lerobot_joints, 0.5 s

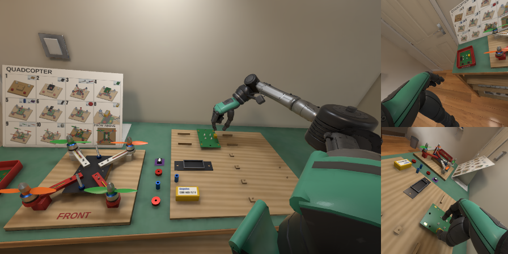R joints 110 88 -102 61 127 -84 -81, 417 -594 953, -1 1 -100, 61 79 0, 14, tips 15 27 124, 15 67 125, 7 44 74, -10 40 66, -21 39 60. L joints 52 76 -14 130 74 -94 42, 432 286 1086, 1 0 -100, -100 1 -1, 96, tips 15 12 123, 21 -106 124, 4 -106 125, -13 -107 122, -28 -104 102. Torso joints 230. Base. Head -46 26. Camera 128 -66 1303, 56 -64 -52, -71 -70 10
{"right_j1.pos": 110.1, "right_j2.pos": 88.3, "right_j3.pos": -102.3, "right_j4.pos": 61.3, "right_j5.pos": 127.1, "right_j6.pos": -84.3, "right_j7.pos": -81.0, "right_grip.pos": 14, "right_thumb_x.pos": 14.7, "right_thumb_y.pos": 26.6, "right_thumb_z.pos": 124.5, "right_index_x.pos": 15.4, "right_index_y.pos": 66.9, "right_index_z.pos": 125.1, "right_middle_x.pos": 6.7, "right_middle_y.pos": 44.0, "right_middle_z.pos": 74.4, "right_ring_x.pos": -9.9, "right_ring_y.pos": 39.9, "right_ring_z.pos": 66.1, "right_little_x.pos": -21.5, "right_little_y.pos": 39.5, "right_little_z.pos": 59.6, "left_j1.pos": 52.5, "left_j2.pos": 75.5, "left_j3.pos": -14.3, "left_j4.pos": 130.4, "left_j5.pos": 74.4, "left_j6.pos": -93.7, "left_j7.pos": 42.1, "left_grip.pos": 100, "left_thumb_x.pos": 15.1, "left_thumb_y.pos": 12.0, "left_thumb_z.pos": 123.1, "left_index_x.pos": 21.1, "left_index_y.pos": -105.7, "left_index_z.pos": 124.2, "left_middle_x.pos": 4.0, "left_middle_y.pos": -106.2, "left_middle_z.pos": 125.3, "left_ring_x.pos": -12.5, "left_ring_y.pos": -106.9, "left_ring_z.pos": 121.5, "left_little_x.pos": -28.1, "left_little_y.pos": -104.4, "left_little_z.pos": 102.2, "t1.pos": 229.7, "forward.pos": 0.0, "left.pos": 0.0, "turn_left.pos": 0.0, "pan.pos": -45.7, "tilt.pos": 26.1}

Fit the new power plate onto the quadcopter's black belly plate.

{"right_j1.pos": 106.1, "right_j2.pos": 81.0, "right_j3.pos": -103.8, "right_j4.pos": 49.6, "right_j5.pos": 131.6, "right_j6.pos": -83.8, "right_j7.pos": -87.3, "right_grip.pos": 15, "right_thumb_x.pos": 14.9, "right_thumb_y.pos": 26.8, "right_thumb_z.pos": 124.5, "right_index_x.pos": 14.4, "right_index_y.pos": 66.3, "right_index_z.pos": 125.0, "right_middle_x.pos": 6.6, "right_middle_y.pos": 44.0, "right_middle_z.pos": 74.4, "right_ring_x.pos": -10.0, "right_ring_y.pos": 40.0, "right_ring_z.pos": 65.3, "right_little_x.pos": -21.3, "right_little_y.pos": 39.5, "right_little_z.pos": 59.8, "left_j1.pos": 52.6, "left_j2.pos": 75.4, "left_j3.pos": -14.4, "left_j4.pos": 130.4, "left_j5.pos": 74.3, "left_j6.pos": -93.8, "left_j7.pos": 42.1, "left_grip.pos": 100, "left_thumb_x.pos": 15.1, "left_thumb_y.pos": 12.0, "left_thumb_z.pos": 123.1, "left_index_x.pos": 21.1, "left_index_y.pos": -105.7, "left_index_z.pos": 124.2, "left_middle_x.pos": 4.0, "left_middle_y.pos": -106.2, "left_middle_z.pos": 125.3, "left_ring_x.pos": -12.5, "left_ring_y.pos": -106.9, "left_ring_z.pos": 121.5, "left_little_x.pos": -28.1, "left_little_y.pos": -104.4, "left_little_z.pos": 102.2, "t1.pos": 229.7, "forward.pos": 0.0, "left.pos": 0.0, "turn_left.pos": 0.0, "pan.pos": -45.6, "tilt.pos": 26.1}
